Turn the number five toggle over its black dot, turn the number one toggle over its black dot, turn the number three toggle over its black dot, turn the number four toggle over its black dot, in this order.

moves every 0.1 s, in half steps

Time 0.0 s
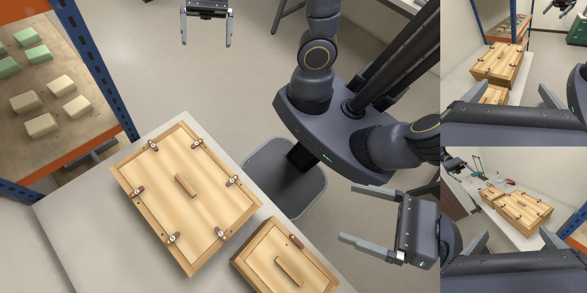C563 R499604383504551414400498494110e561532419 L574610275424551541553511584110e664532292

R502498501500500500460 L502498501
R499502490500502500460
R490504473502506501460
R483510450503510499500
R478514431504514500460
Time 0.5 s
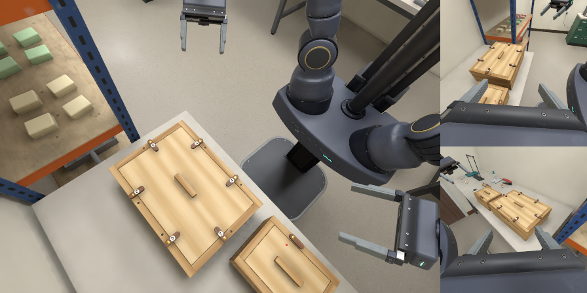C563 R496606375500552414400498499084e561532419 L574610275424551541553511584110e664532292

R478518412504518500460
R478520401504522500460
R480524393504524500460
R484524395503522502460
R489524391503522502466
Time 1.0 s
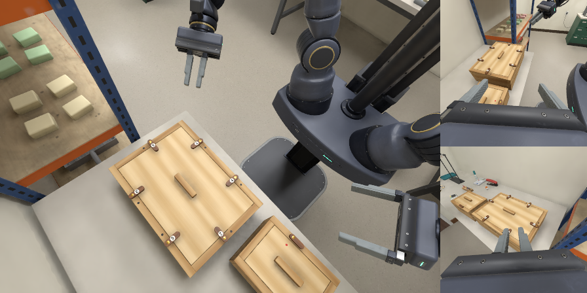C563 R491612349485555418401498517012e559533418 L574610275424551541553511584110e664532292

R493526391503522502500
R495526392503522502500
R498528391504522500500
R501528393506522501500
R502526396506522501500
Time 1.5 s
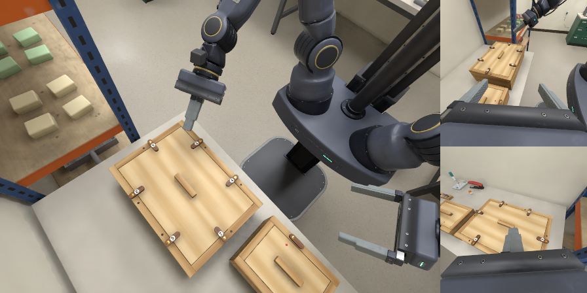C563 R489620320469558425406496535000e547536414 L574610275424551541553511584110e664532292

R504528395505520499500
R506530394507518497500
R504530393507518497500e438534416 L502500501
R504530393509518496500e453530399
R506530394510516495500
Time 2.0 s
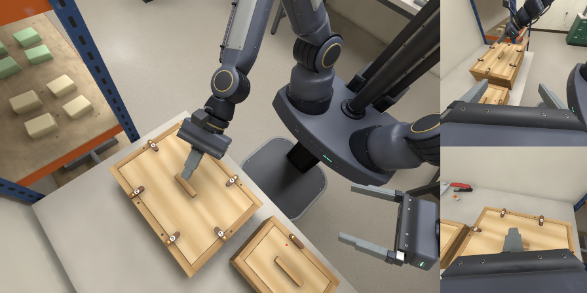C563 R490628292460565435413496549000e531544396 L574610275424551541553511584110e664532292

R506534396511514493500
R502538399511514490500
R502542396512514488500
R500540407514510488500
R498536422512508488500
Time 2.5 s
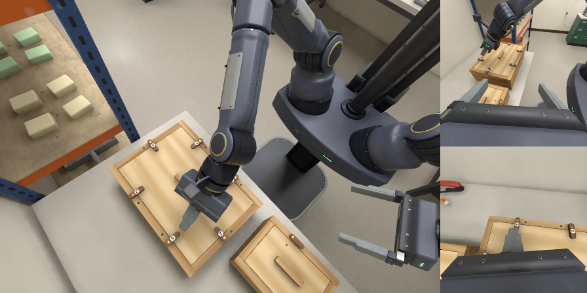C563 R491639266461576447419499558000e523558369 L574610275424551541553511584110e664532293

R496530444509506489500
R497522463507504492500
R495512481
R498504492
R499500497500500500500
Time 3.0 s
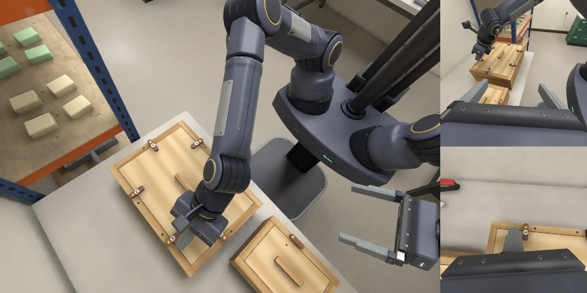C563 R490643259463580452420500560000e521567359 L574610275424551541553511584110e664532293

hold
hold
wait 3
R500496504
R501496505
hold
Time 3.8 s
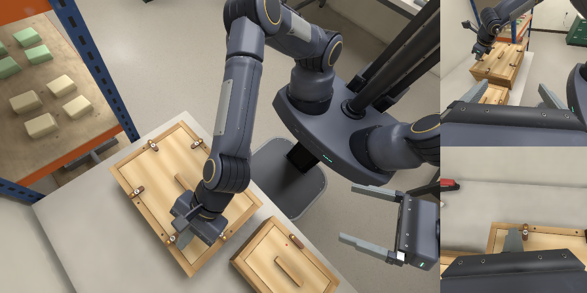C563 R490643259464580452420500560000e521567360 L574610275424551541553511584110e664532293

hold
R501500503
R499512506
R498524511
R498528511
R498522511
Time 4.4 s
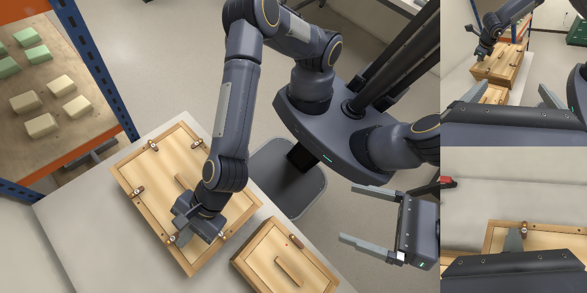C563 R489647260463580452420500560000e521568360 L574610275424551541553511584110e664532293

R494514517
R487506525
R477500526
R471498525
R465498519
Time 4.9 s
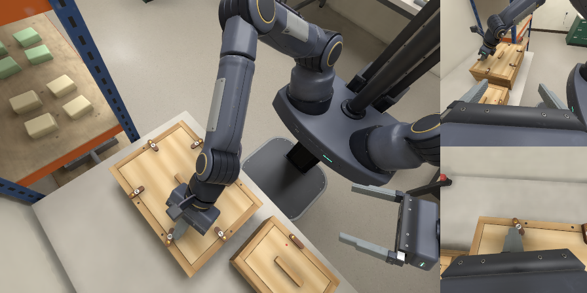C563 R485649265464580452420500560000e519568363 L574610275424551541553511584110e664532293

R467498513
R473500507
R480500502
R487500502
hold
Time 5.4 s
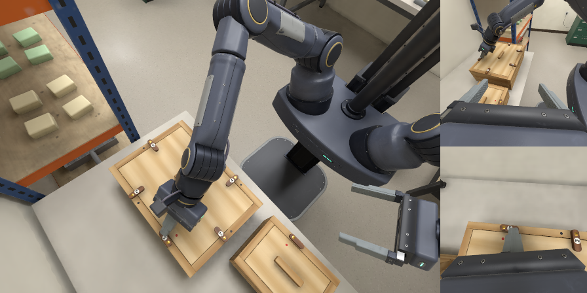C563 R479649266464580452420500560000e516571365 L574610275424551541553511584110e664532292

hold
hold
R504488509
R508476519500502500500
R512466542501506498500
R516464566501508498500
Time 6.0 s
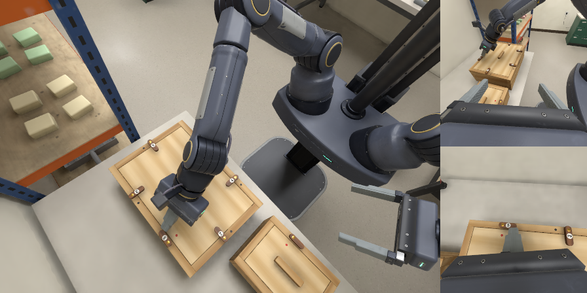C563 R480645271463580453421500562000e517566369 L574610275424551541553511584110e664532293

R516468589501510498500
R516476605502514497500
R515484611503514495500
R515488611504514498500
R514494616504514498500
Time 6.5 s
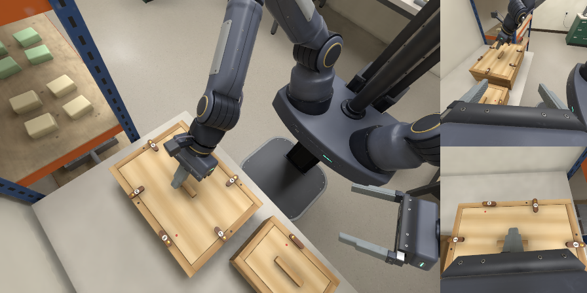C563 R484640297460581458429501570000e524551386 L574610275424551541553511584110e664532292

R515498611504514498500
R514504613503514495500
R513506610503514495500
R513512599504512498500
R510516581503510499500
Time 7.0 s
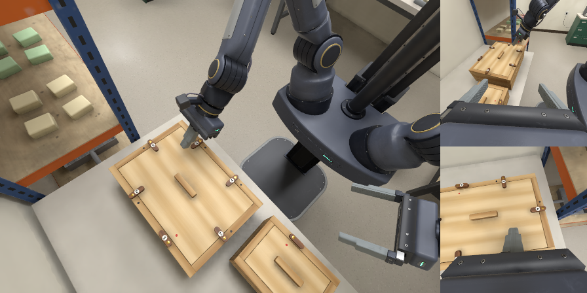C563 R487641325457583465438501578000e534542401 L574610275424551541553511584110e664532292

R507520555503508499500
R504518533
R503510514501502498500
hold
hold
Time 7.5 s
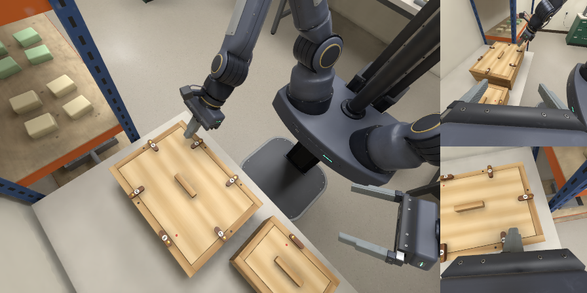C563 R488644333457584468441500581000e536541404 L574610275424551541553511584110e664532292

hold
hold
hold
R503500499
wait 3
R501508498
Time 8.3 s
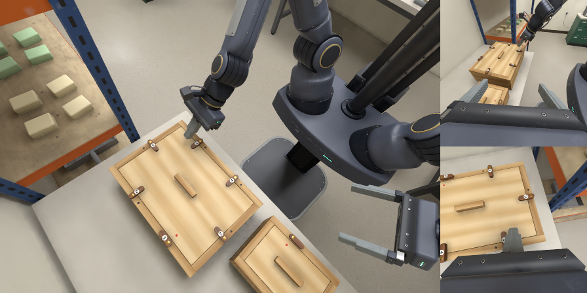C563 R488645332457584468441500581000e536541403 L574610275424551541553511584110e664532292

R501520494
R502524492
R504520493
R507510488
R514504480
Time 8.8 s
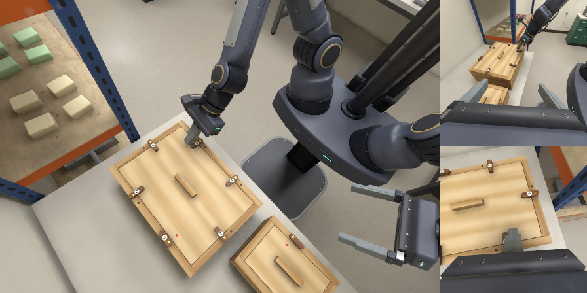C563 R489649330457584468441500581000e533543400 L574610275424551541553511584110e664532292

R523498474
R532498475
R541498478
R545500480
R536500487
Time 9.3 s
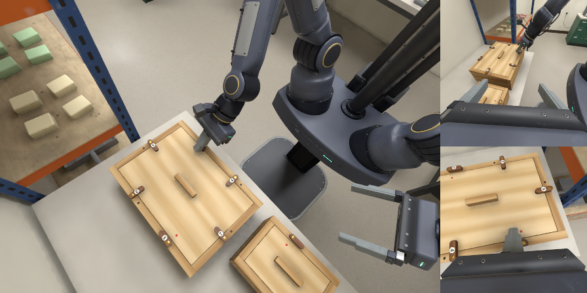C563 R497649324457584468441500581000e533543396 L574610275424551541553511584110e664532292

R524500496
hold
hold
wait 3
R501500503
hold
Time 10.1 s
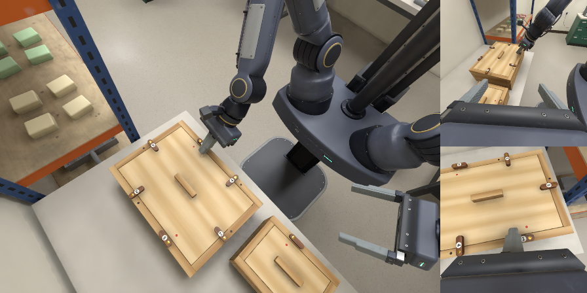C563 R499649323457584468441500581000e533543395 L574610275424551541553511584110e664532292

hold
R496488500
R488476493
R467464480499498502500
R449462469498498503500
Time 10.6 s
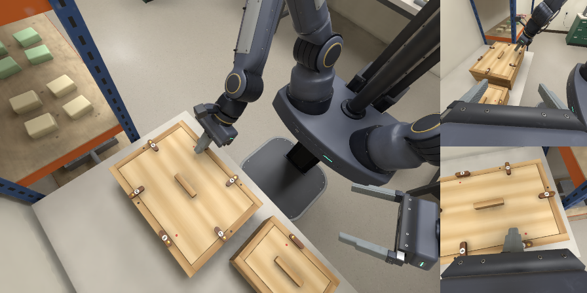C563 R495644321456584468440500580000e534542396 L574610275424551541553511584110e664532292

R427466458498498503500e474522496
R415474451498496503500
R409484450496496502500
R405488448495496504500
R405496448497498505500
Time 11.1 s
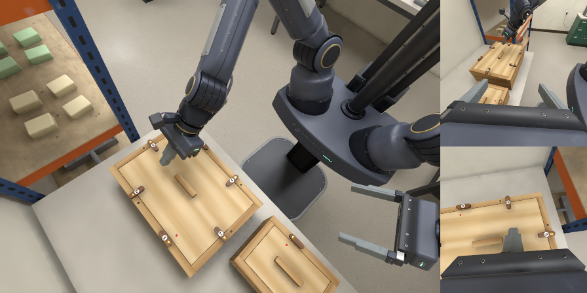C563 R472640307455582464438500578000e524551392 L574610275424551541553511584110e664532293

R409502450497498505500
R420508454497496505500
R433514464
R455518478498498503500
R478518489
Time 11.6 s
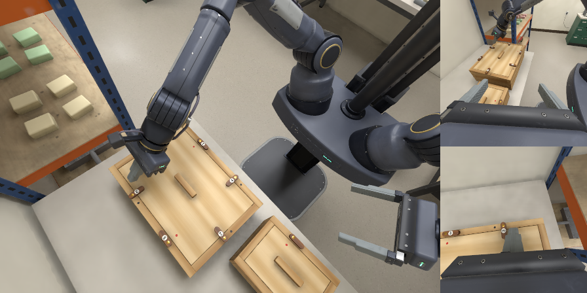C563 R454643298454581462436500577000e514564384 L574610275424551541553511584110e664532293

R493510496
hold
R502498501499500502500
hold
R502498501
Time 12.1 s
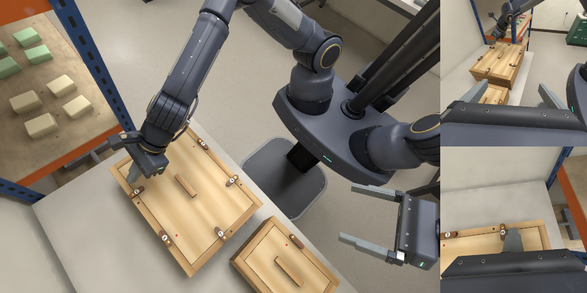C563 R454644297454580462436500577000e514565384 L574610275424551541553511584110e664532293

hold
hold
R502498501
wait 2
R505508499
R510518499
R510522499
R508518498
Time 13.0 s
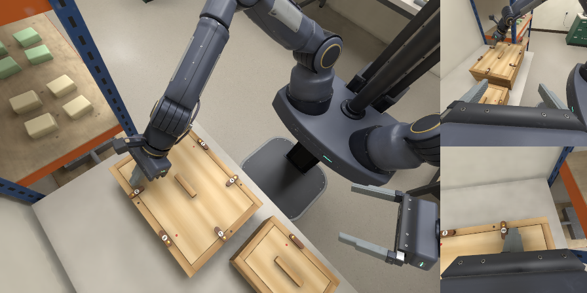C563 R455648297454580462436500577000e514566382 L574610275424551541553511584110e664532293

R514510492
R523504488
R525500478
R523498469
R518498462
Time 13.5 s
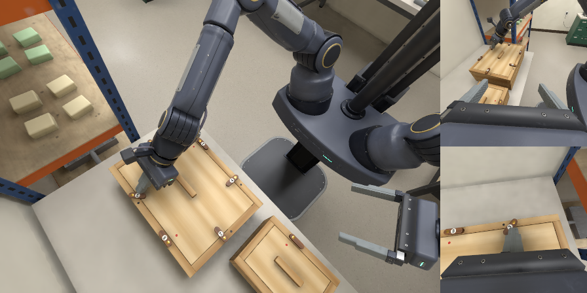C563 R460649292453580462436500577000e515566378 L574610275424551541553511584110e664532293

R514500462
R513500463
R509500473
R507500485
hold
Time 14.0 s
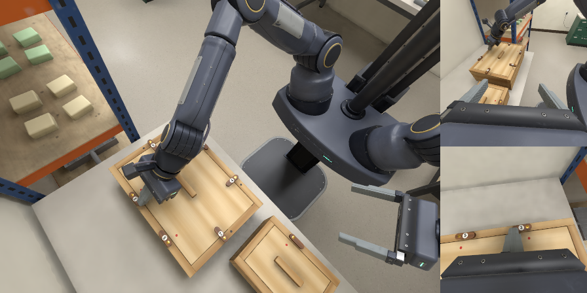C563 R462649285453580462436500577000e515568372 L574610275424551541553511584110e664532293

hold
hold
R507486504
R517474510500498500500
R540464519500494500500
R562464528501490498500
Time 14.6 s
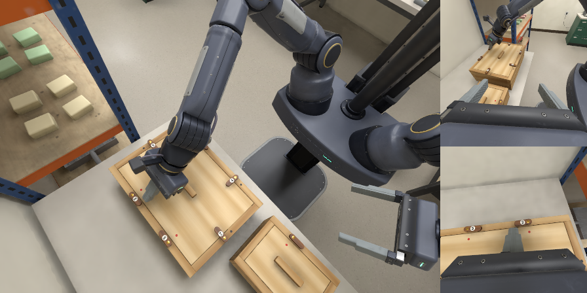C563 R467644287455580461434500575000e517563375 L574610275424551541553511584110e664532293

R584466534502486497500
R601474537503484495500
R611484541505482496500
R611492541504482498500
R614498540504482498500
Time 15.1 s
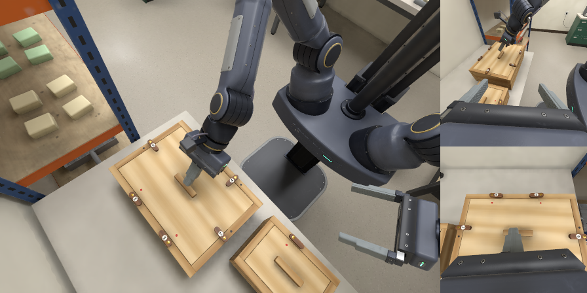C563 R494639297463582457424500565000e526550386 L574610275424551541553511584110e664532293

R609504540505482496500
R599512534502484497500
R579518528502488497500
R556522520502490497500
R532520512
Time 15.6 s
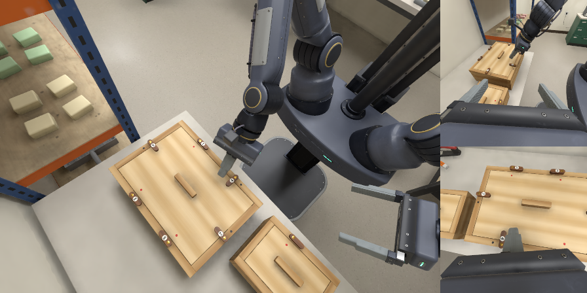C563 R514643303470584454417500555000e533544390 L574610275424551541553511584110e664532293

R513512505501496498500
R505502503
hold
hold
R499510497
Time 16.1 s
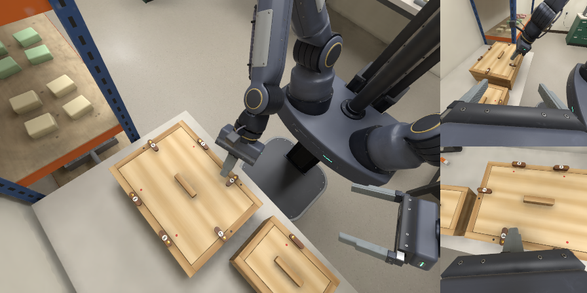C563 R515644304471584454416500554000e532544390 L574610275424551541553511584110e664532293

R500520493
R501524494
R502520492
R507512485
R513504475
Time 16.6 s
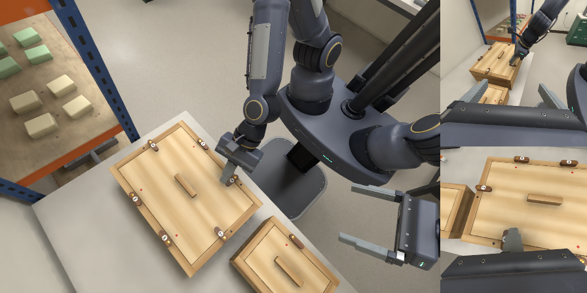C563 R515649301471584455416500554000e530547385 L574610275424551541553511584110e664532293

R521498473
R531498476
R534498486499500502500
R535498493
R528500500
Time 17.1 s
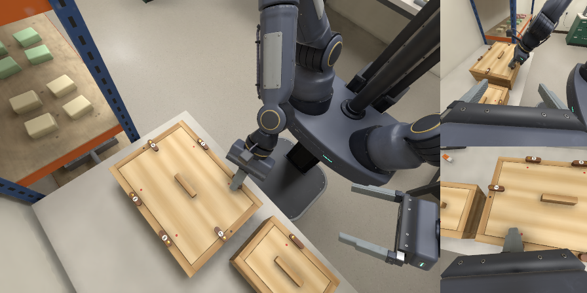C563 R523649296470584454416500554000e531547380 L574610275424551541553511584110e664532293

R520500502
hold
hold
hold
R501486503
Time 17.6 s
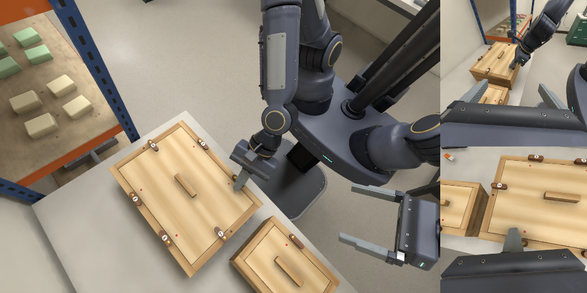C563 R524649296470584454416500554000e531547379 L574610275424551541553511584110e664532293

R500470504
R504448512
R512434526501498498540
R527428549503496499540
R538430565503496499540
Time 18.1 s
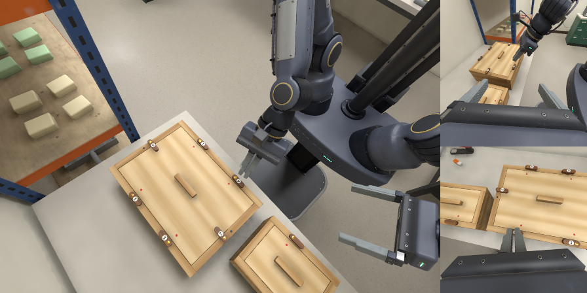C563 R528634303471584455415500553012e538540391 L574610275424551541553511584110e664532293

R544440571503498499540
R543452568502498497540
R536466557502498497540
R529474548503498499540
R523484535502498501540
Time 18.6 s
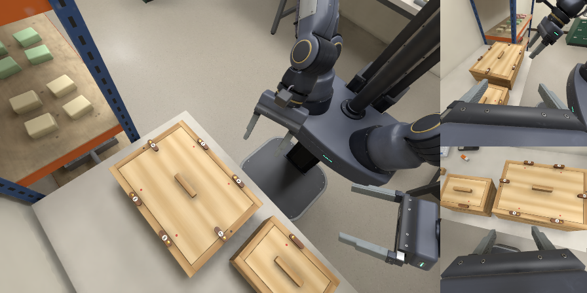C563 R537624318473585455414500552084e553533409 L574610275424551541553511584110e664532292

R516490524500498500533
R507494511
R501496505501500498500
hold
R502500501
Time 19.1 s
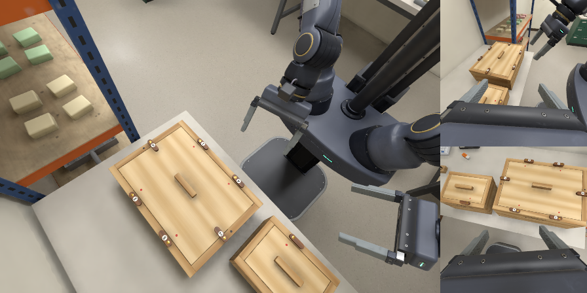C563 R539623320474586456414500551110e557532413 L574610275424551541553511584110e664532292

hold
hold
hold
hold
hold
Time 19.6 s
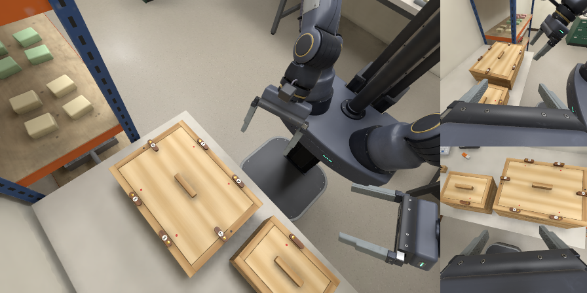C563 R539623320474586456414500551110e557532412 L574610275424551541553511584110e664532292

hold
hold
hold
hold
hold
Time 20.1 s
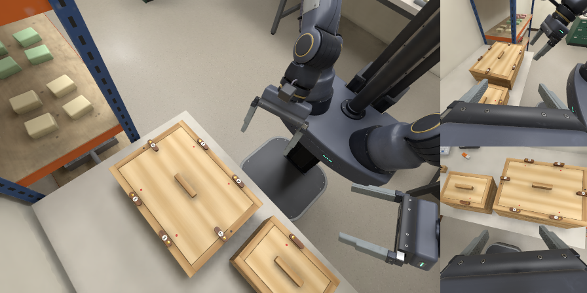C563 R539623320474586456414500551110e557532412 L574610275424551541553511584110e664532292

done
